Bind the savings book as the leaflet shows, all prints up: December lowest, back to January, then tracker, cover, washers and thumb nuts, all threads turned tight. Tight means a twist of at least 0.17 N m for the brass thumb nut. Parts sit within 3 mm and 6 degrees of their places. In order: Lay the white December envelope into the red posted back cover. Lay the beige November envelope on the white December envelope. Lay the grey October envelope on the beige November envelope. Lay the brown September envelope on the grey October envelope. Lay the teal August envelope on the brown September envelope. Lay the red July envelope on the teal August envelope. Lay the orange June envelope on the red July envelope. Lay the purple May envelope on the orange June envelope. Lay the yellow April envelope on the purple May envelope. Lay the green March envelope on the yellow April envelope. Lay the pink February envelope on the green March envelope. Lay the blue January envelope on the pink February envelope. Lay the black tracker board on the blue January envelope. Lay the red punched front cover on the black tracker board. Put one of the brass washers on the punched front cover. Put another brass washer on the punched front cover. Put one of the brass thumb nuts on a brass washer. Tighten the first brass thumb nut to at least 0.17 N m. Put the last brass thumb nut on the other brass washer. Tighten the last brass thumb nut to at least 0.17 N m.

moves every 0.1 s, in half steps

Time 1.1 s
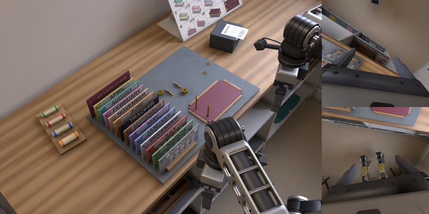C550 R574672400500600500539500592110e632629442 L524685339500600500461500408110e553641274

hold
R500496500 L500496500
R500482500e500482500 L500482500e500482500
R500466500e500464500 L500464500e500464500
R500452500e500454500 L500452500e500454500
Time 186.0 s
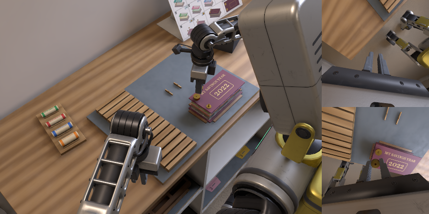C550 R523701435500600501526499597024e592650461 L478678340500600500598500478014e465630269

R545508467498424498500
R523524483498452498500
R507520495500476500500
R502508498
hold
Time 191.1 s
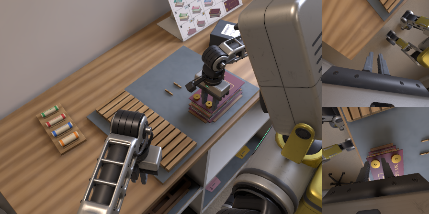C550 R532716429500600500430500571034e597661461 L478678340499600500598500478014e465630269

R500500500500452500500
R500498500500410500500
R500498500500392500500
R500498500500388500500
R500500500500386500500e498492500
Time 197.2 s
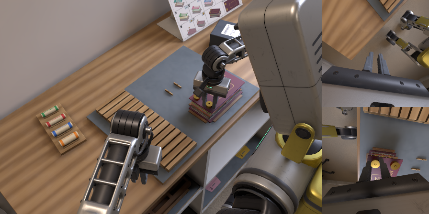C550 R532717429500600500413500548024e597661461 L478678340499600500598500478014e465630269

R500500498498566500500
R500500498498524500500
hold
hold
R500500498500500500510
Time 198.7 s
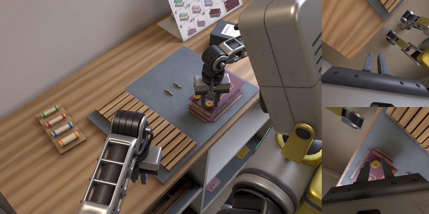C550 R532717429500600499401500483034e597661461 L478678340499600500598500478014e465630269

R500498500500388500500
R500500500500388502500
R500500500500386502500
R500500500502386500500e500492502
R500500500502388500500
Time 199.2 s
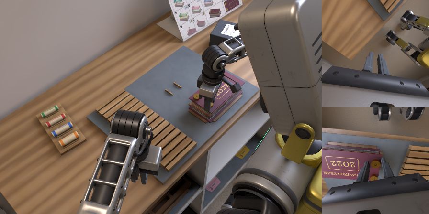C550 R532716429500600500466500406034e597660461 L478678340499600500598501478014e465630269

R500500498500388500500
R500500500500386500500
R500500500500386500500
R500500500500388500500e502490502
R500500500500388500500
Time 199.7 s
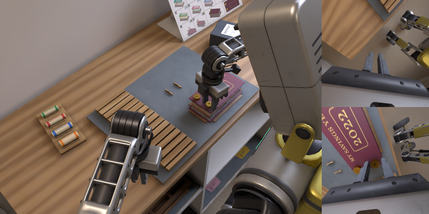C550 R532717429500600500565500424034e596659461 L478678340499600500598501478014e465630269

R500500500500386500500
R500500500500386500500
R500500500500388500500
R500500500500388500500
R500500500500388500500
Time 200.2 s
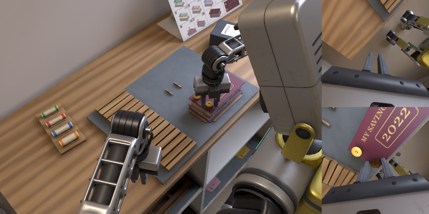C550 R532716429500600500600500509034e597659461 L478678340499600500598500478014e465630269

R500500500500386500500e502492502
R500500500500386500500
R500500500500388500500
R500500500500388500500
R500500500500394500500
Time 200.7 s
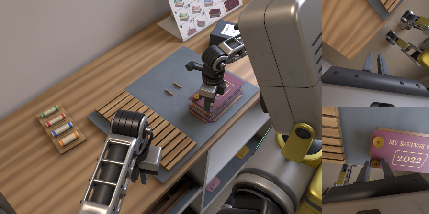C550 R532716429500600500531500595034e597658461 L478678340499600500598500478014e465630269

R500500500500434500500
R500500500500476500500
hold
hold
R500500500500500500466
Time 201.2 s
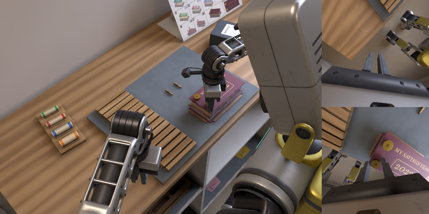C550 R532716429500600499502501600034e597658461 L478678340499600500598500478014e465630269

hold
hold
hold
R500500500500508500500
R500500500500548500500e500496500
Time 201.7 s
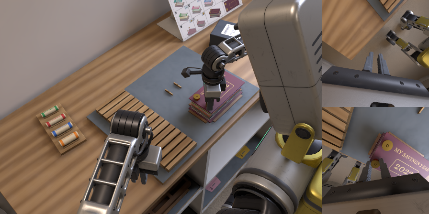C550 R532716429500600500502500600024e597658461 L478678340499600500598500478014e465630269

R500500500500590500500
R500500500500608500500
R500500500500612500500
R500500500500614500500e502498502
R500500500500614500500
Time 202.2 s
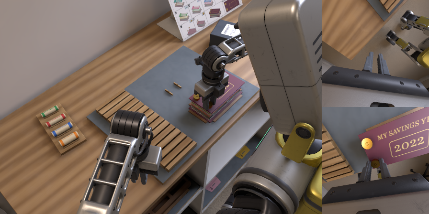C550 R532717429500600500584500555024e597658461 L478678340500600500598500478014e465630269

R500500500500614500500
R500500500500612500500
R500500500498612500500
R502500500498614500500
R502500500500614500500e500496500
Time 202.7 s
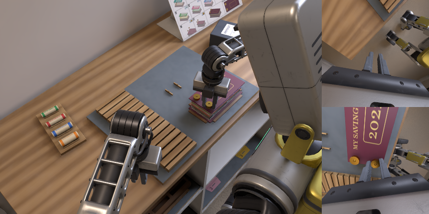C550 R532717429500600500589500454024e597660461 L478678340499600500598500478014e466630269

R502500500500612498500
R502500500500612498500
R502500500500614500500
R502500500500614500500
R502500500498614500500
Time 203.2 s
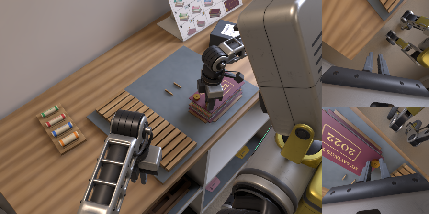C550 R532717429500600500504500400024e597660461 L478678340500600500598500478014e466630270

R502500500498612498500e500496500
R502500500498612498500
R502500500500614498500
R502500500500614500500
R500500500500612500500
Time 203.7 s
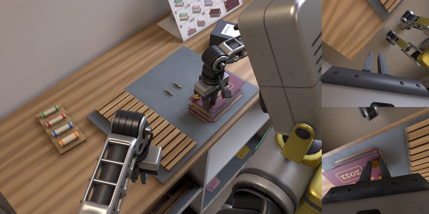C550 R532717429500600500415500448024e597661461 L478678340499600500598500478014e465630269

R500500500498612500500
R500500498498614500500e500498500
R500500500498614500500
R500500500500612500500
R500500500500606498500
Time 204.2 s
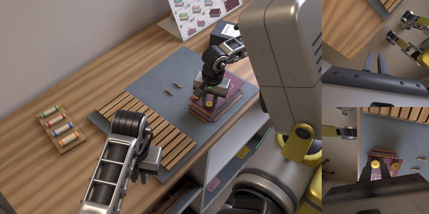C550 R532717429500600500412500548024e597661461 L478678340499600500598501478014e465630269

R500500500500566500500
R500500500500524500500
hold
hold
R500500500500500500510
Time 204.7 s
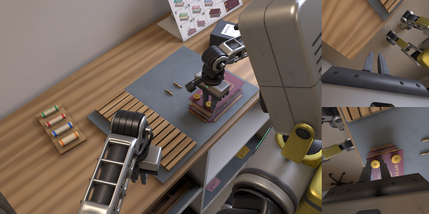C550 R532717429500600500431500572024e597662461 L478678340499600500598500478014e465630269

hold
hold
hold
R500500500500492500500
R500500500500452500500
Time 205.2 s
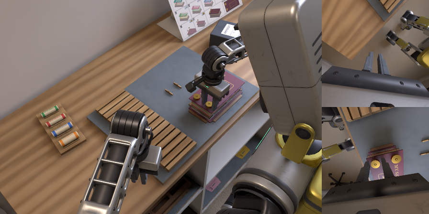C550 R532717429500600500429500570034e597662461 L478678340499600500598500478014e465630269

R500500500500410500500
R500500500500392500500e502492502
R500500500500388500500
R500500500500386500500
R500500498500386500500
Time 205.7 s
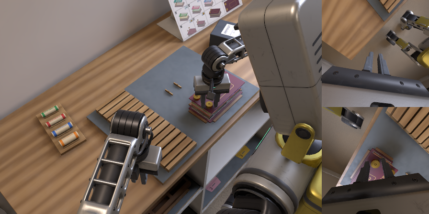C550 R532717429500600500401500483034e597661461 L478678340499600500598501478014e465630269

R500500500500388500500
R500500500500388500500e498492500
R500500500500388502500
R500500500500386502500
R502500500500386500500
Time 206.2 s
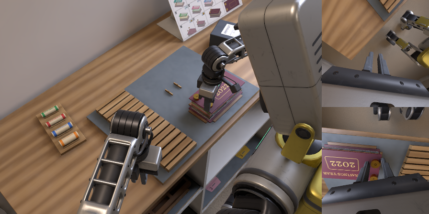C550 R532717429500600500466500406034e597660461 L478678340499600500598501478014e465630269

R500500500500388500500
R500500500500388500500
R500500500500386502500e500490500
R500500500500386502500
R500498500500388500500
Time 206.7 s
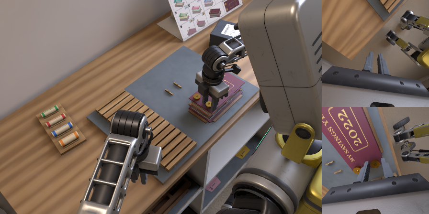C550 R532717429500600500557500418034e597659461 L478678340499600500598500478014e465630269

R500500500500388500500
R500500500500386500500
R500500500502386500500
R500500500500388502500e500490500
R500500500500388500500
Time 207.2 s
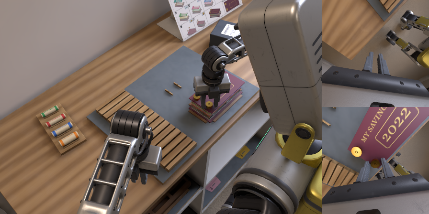C550 R532717429500600500598500520034e597658461 L478678340499600500598500478014e465630269

R500500500500386500500
R498500500500386500500
R500500500500388500500
R500500500500388500500
R500500500500394502500
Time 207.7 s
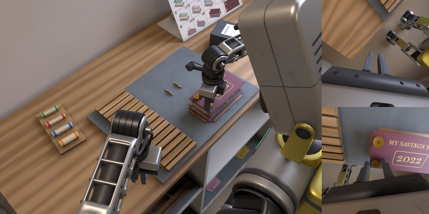C550 R532717429500600499531501595034e596658461 L478678340499600500598501478014e465630269

R500500500500434502500
R500500500500476500500
R500500500
hold
R500500500502500500466
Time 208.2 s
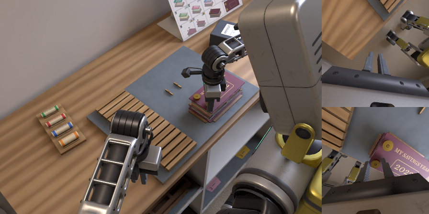C550 R532717429500600499501501600034e597658461 L478678340499600500598500478014e465630269

hold
hold
hold
R502500500500508500500
R502500500498548500500e502494500
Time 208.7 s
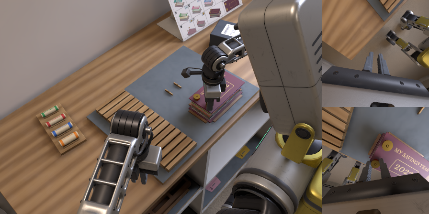C550 R532717429500600500502500600024e596658461 L478678340499600500598500478014e465630269

R502502500498590500500
R502502500500610500500
R502502500498614498500
R502502500498614498500
R502502500500612500500e500500500
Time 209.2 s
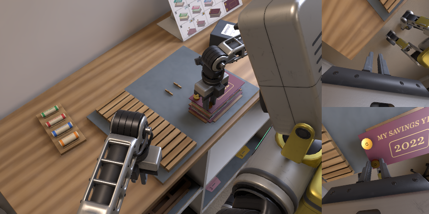C550 R532717429500600500584500555024e597659461 L478678340499600500598500478014e465630269

R502502500500612500500
R502502500498614500500
R502502500498614500500
R500500500498614498500
R500500500500614498500e498500500
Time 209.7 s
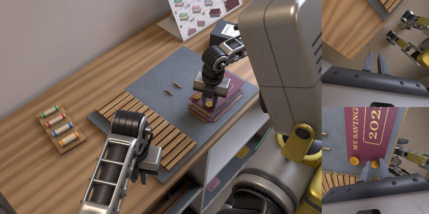C550 R532717429500600500589500454024e597660461 L478678340500600500598500478014e465630269

R500502500500612500500
R502502500500612500500
R502502500500614500500e500500500
R500500500500614500500
R500500500500614500500
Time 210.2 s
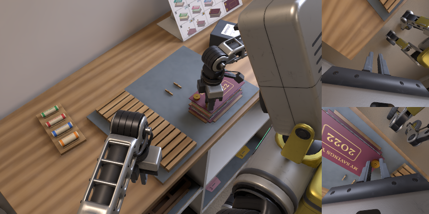C550 R532717429500600500503500400024e597660461 L478678340500600500598500478014e465630269

R500500500498612500500
R500500500498612500500
R500500500500614498500e498500500
R500500500500614498500
R500500500500614500500
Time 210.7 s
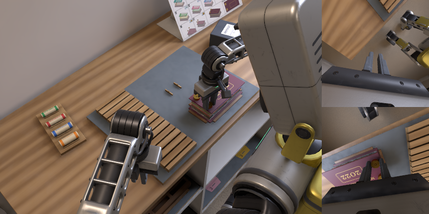C550 R532717429500600500415500448024e597661461 L478678340499600500598501478014e465630270

R500500500500614500500
R500500500500612500500e500502500
R500500500500612500500
R500500500498614500500
R502500500498606500500
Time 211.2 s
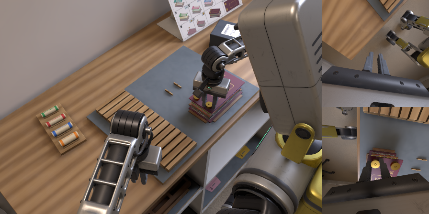C550 R532717429500600500413500549024e597662461 L478678340500600500598500478014e465630269

R502500500500566500500e500496500
R502500500500524500500
hold
hold
R502500500500500500510
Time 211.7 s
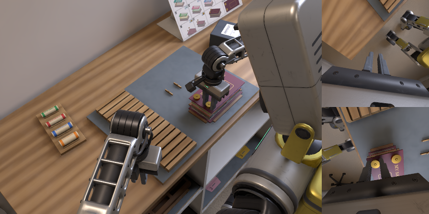C550 R532717429500600499431500572024e597662461 L478678340500600500598500478014e465630269

hold
hold
hold
R498500500500474500500
R498500500502428500500
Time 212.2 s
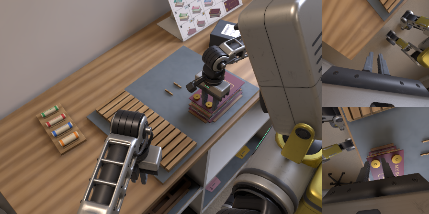C550 R532717429500600499426500567034e597662461 L478678340499600500598501478014e465630269

R500500500502396500500
R500500500500386500500
R500500500500386500500
R500500500500386500500e498492500
R500500500500386500500
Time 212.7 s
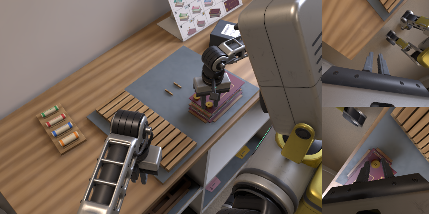C550 R532717429500600500404500472034e597661461 L478678340499600500598500478014e465630269

R500500500500386502500
R500500500500384500500
R500500500500384500500
R500500500500386500500e498490500
R502500500500386502500
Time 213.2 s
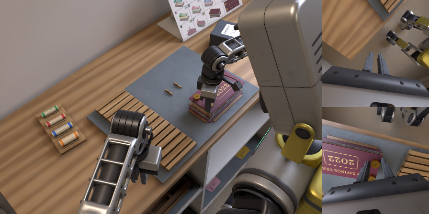C550 R532717429501600500479500402034e597660461 L478678340499600500598501478014e465630269

R500498500500386502500
R500500500500386500500
R500500500500386500500
R500500500500386500500
R500500500500386500500e498492500
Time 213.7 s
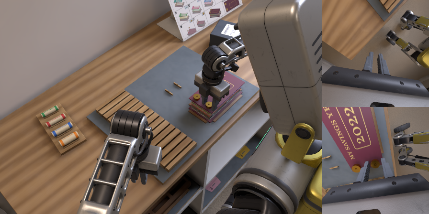C550 R532717429500600500575500434034e597660461 L478678340499600500598500478014e465630269

R500500500500386500500
R500500500500384502500
R500500500500384502500
R500500500500386500500
R498500500502386500500
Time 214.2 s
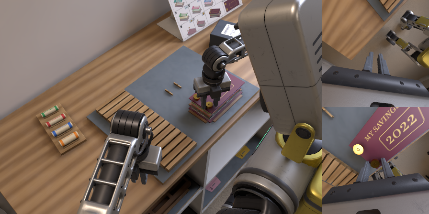C550 R532717429500600499594500535034e597659461 L478678340499600500598500478014e465630269

R498500500500412500500e500492502
R500500500500456500500
hold
hold
hold
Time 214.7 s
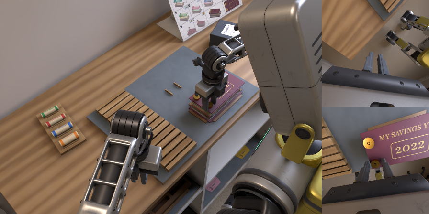C550 R532717429500600500572500569034e597658461 L478678340499600500598500478014e466630269

R500500500500500500467
hold
hold
hold
R500500500500526500500
R500500500500570500500
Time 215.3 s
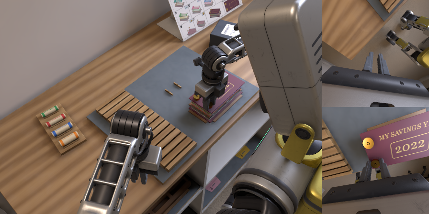C550 R532717429500600500577500564024e597658461 L478678340499600500598500478014e465630269

R500502500500600500500
R500502500500608500500
R500502500500610500500
R500502500498610500500e502500500
R500502500498610500500
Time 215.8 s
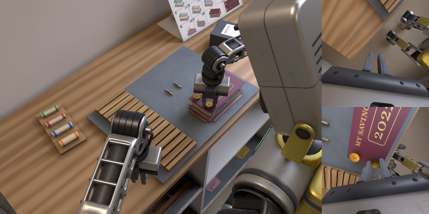C550 R532717429500600500596500472024e597659461 L478678340499600500598501478014e465630269

R500502500500610500500
R502502500500610500500
R502502500500610500500e500498500
R502502500498610498500
R500502500498610498500
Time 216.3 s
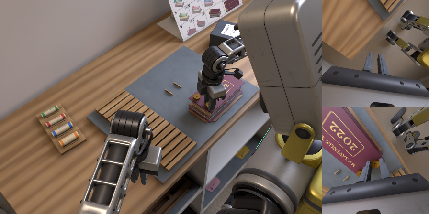C550 R532717429500600500525500403024e597660461 L478678340500600500598500478014e465630269

R500502500500612500500
R500502500500612500500
R502500500500610500500
R502500500500610498500e502500502
R500500500498610500500
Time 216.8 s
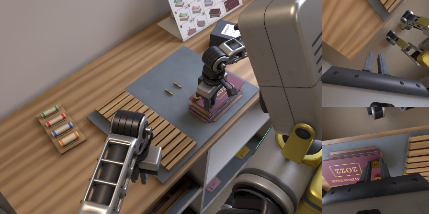C550 R532717429500600500430500429023e597661461 L478678340499600500598500478014e465630269

R498500500500612500500
R500500500500612500500
R500500500498612500500e502500500
R500500500498588500500
R500500502500544498500
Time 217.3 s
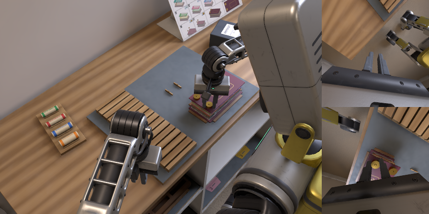C550 R532717429499600500401500516023e597661461 L478678340499600500598501478014e465630269

hold
R502500502500504500500
hold
hold
R502500502502502500527
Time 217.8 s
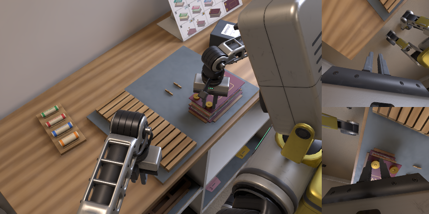C550 R532717429500600499402500521023e597662461 L478678340500600500598500478014e465630269

hold
hold
hold
R498492500
R500478500
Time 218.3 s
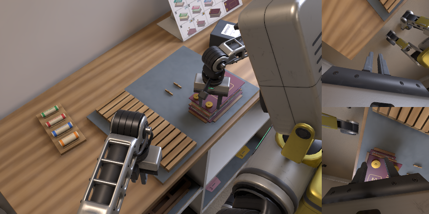C550 R532717429500600500402500522050e597661461 L478678340499600500598500478014e465630269

R501454504
R502426510
R505414526
R511418547
R512436551
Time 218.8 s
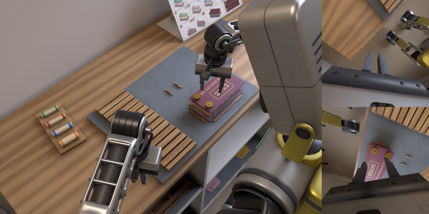C550 R533698435500600500402500522050e600655461 L478678340499600500598500478014e465630269

R507458539
R504478524
hold
hold
hold
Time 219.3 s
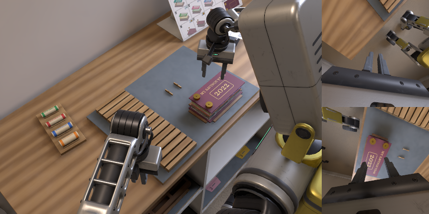C550 R535692441500600500402500522050e602653461 L478678340499600500598500478014e465630269

hold
R500500500
hold
hold
hold
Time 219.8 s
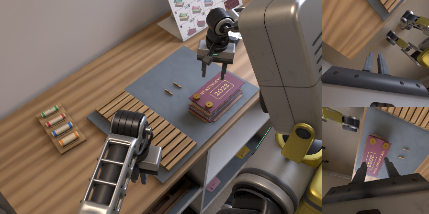C550 R535692441500600500402500522050e602653461 L478678340499600500598500478014e465630269

hold
hold
hold
hold
hold
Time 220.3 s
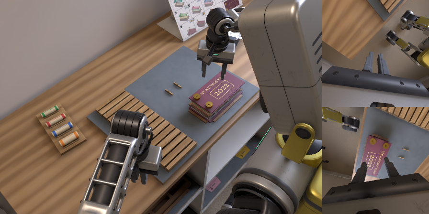C550 R535692441500600500402500522050e602653461 L478678340499600500598500478014e465630269

done
